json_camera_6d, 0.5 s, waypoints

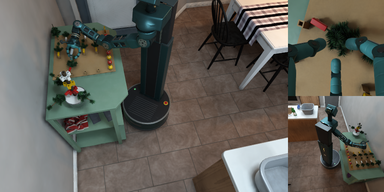R -569 -310 1514, -32 78 54, -7 -58 81, 37, tips 0 -27 152, 23 13 153, -23 13 153. Base. Camera 2048, 2 -53 -85
{"arm": {"position": [-0.569, -0.310, 1.514], "rotation": [-0.946, -0.221, -0.239, -0.067, -0.584, 0.809], "gripper": 0.037, "thumb": [0.000, -0.027, 0.152], "index": [0.023, 0.013, 0.153], "middle": [-0.023, 0.013, 0.153]}, "base": [0.000, 0.000, 0.000]}

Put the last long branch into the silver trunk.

{"arm": {"position": [-0.584, -0.276, 1.537], "rotation": [-0.946, -0.221, -0.237, -0.066, -0.585, 0.809], "gripper": 0.037, "thumb": [0.000, -0.027, 0.152], "index": [0.023, 0.014, 0.153], "middle": [-0.023, 0.014, 0.153]}, "base": [0.000, 0.000, 0.000]}
